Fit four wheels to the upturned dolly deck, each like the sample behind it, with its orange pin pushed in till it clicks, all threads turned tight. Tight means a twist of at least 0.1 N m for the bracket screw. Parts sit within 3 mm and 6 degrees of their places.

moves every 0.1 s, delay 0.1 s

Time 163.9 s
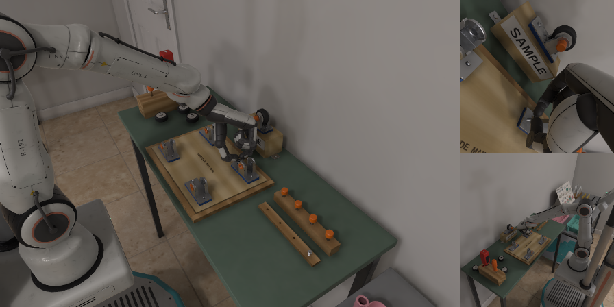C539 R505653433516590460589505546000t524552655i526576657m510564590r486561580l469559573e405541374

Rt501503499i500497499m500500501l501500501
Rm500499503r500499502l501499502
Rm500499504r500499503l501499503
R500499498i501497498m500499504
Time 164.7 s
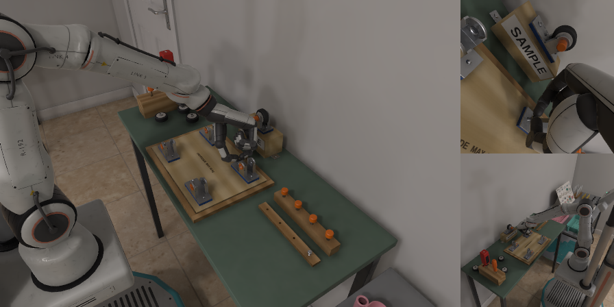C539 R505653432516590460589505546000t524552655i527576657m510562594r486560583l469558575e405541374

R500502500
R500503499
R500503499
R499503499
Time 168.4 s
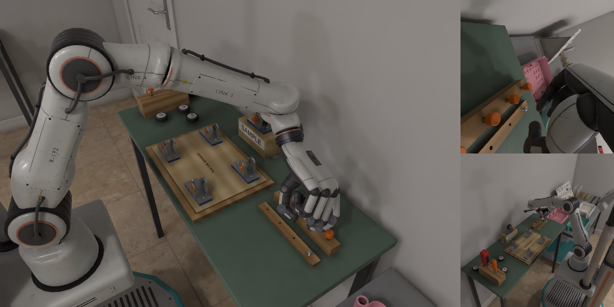C539 R539648363472587461574494433009t524544655i525589656m509561605r486557594l470555585e437551377

R509510477498507498500
R504505488
R501501496499501499500
hold
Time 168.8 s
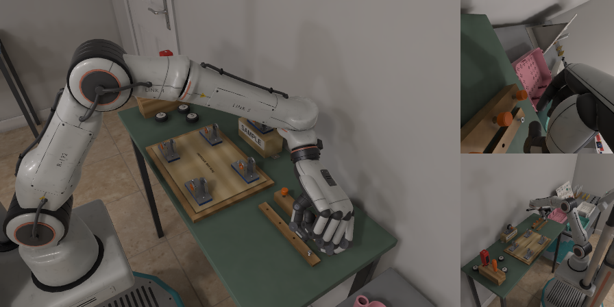C539 R543651354469587462567492427009t524544655i525589656m509561605r486557594l470555585e444556376

hold
hold
hold
R499499501
hold
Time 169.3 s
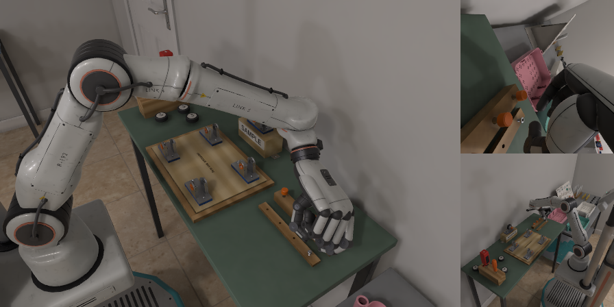C539 R543651354470587462567491427009t524544655i525589656m509561605r486557594l470555585e444556376

hold
hold
R499505500
R499511500
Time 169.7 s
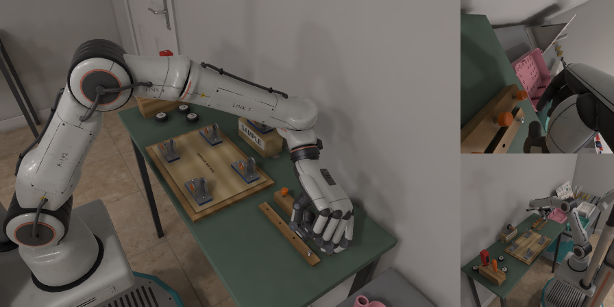C539 R543652355470587461567491427009t524544655i525589656m509561605r486557594l470555585e445556376

R499514500
R499512500
R499509499
R499506499
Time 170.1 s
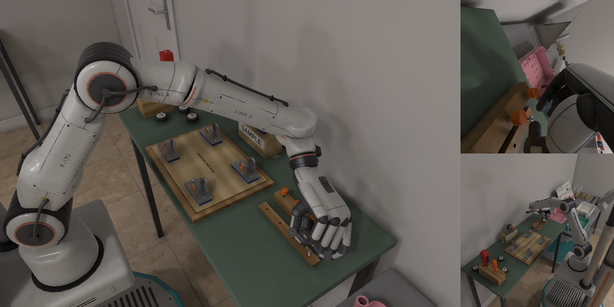C539 R543657355469587461567491427009t524544655i525589656m509561605r486557594l470555585e446557376

R499503500
hold
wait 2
Rt500505500i500495500
hold
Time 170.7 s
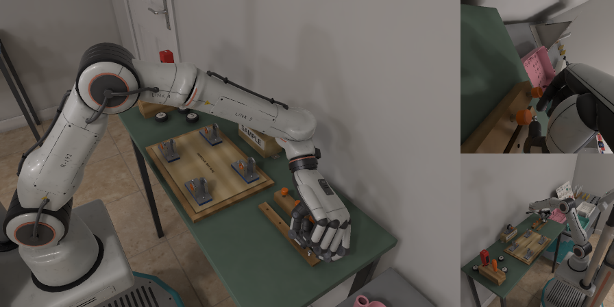C539 R543659355470587461567491427009t524544655i525589656m509561605r486557594l470555585e447558377

Ri501495500
Rt500503500i501495500
Ri501495500
Rt500503500i500495500
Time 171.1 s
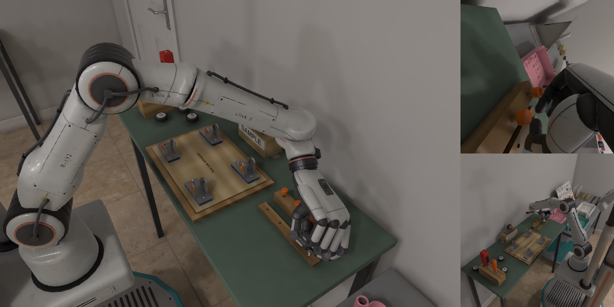C539 R543659355470587462567491427002t524549655i526584657m509561605r486557594l470555585e447558377

Rt500503500i500495500
Rt500504500i500495500
Rt500504500i501495500
Rt500500499i500499499
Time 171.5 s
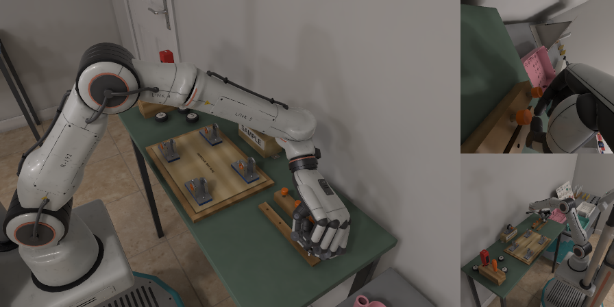C539 R543659355470587461567491427000t524553655i526578657m509561605r486557594l470555585e447558377

R499498499t501502498i501497498m500501500r500500499
R499497499t501504497i501495497m500500496r500500496l501501497
R500494500t501506497i501494497m500500495l501501496
R500491500m500500495r500500496
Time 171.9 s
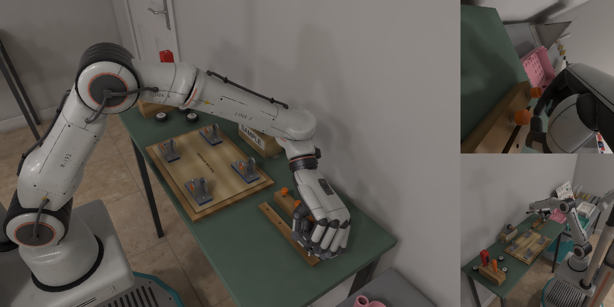C539 R543658355470587462567491427000t525553655i527577657m509562604r486557592l470556584e447558377

R499490500t501507497i501494497m500500495r500500496l501501496
R499491500m500500496r500500496
R499493500m500500496r500501496l500501497
Rm500500496r500501496l500501497
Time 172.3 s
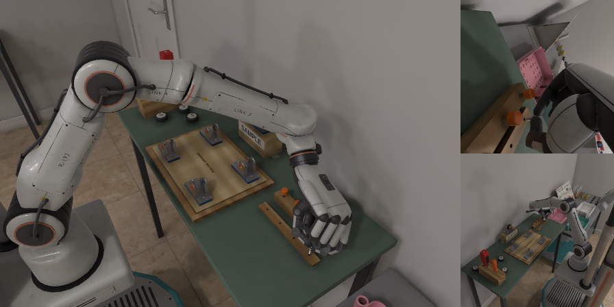C539 R543655355470587462567491427000t525553655i527577657m509562597r486557587l470557578e445557376

Rm500500496r500501496l500501497
Rm500500496r499501496l500501497
hold
R499494500m500502498r499502498l500501498
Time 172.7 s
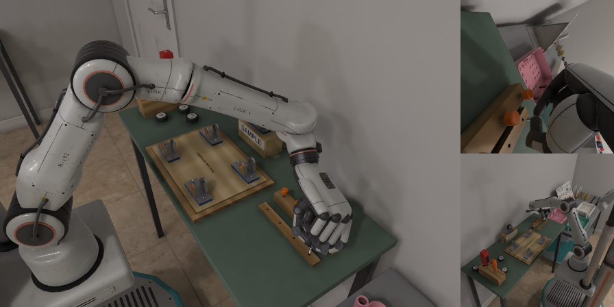C539 R543654355470587461567491427000t525553655i527577657m509562591r486558581l469559574e445557376

R499485500501499500500
R494477504501497501500
R487472510502495501500m500501499r500502499
R478472520502493501500
